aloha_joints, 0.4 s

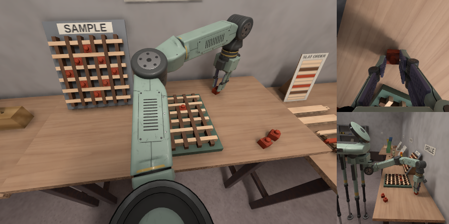R joints -6 110 88 72 71 98 -8, 728 -317 46, 0 0 -100, -87 -50 0, 27. Torso joints 506. Base. Head -7 47. Camera 235 -10 415, 68 -8 -73, -12 -99 0
[-0.104, 1.927, 1.534, 1.265, 1.242, 1.709, -0.139, 0.22, 0.506, 0.000, 0.000, 0.000, -0.123, 0.819]

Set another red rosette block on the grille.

[-0.103, 1.927, 1.534, 1.265, 1.242, 1.709, -0.139, 0.06, 0.506, 0.000, 0.000, 0.000, -0.125, 0.819]
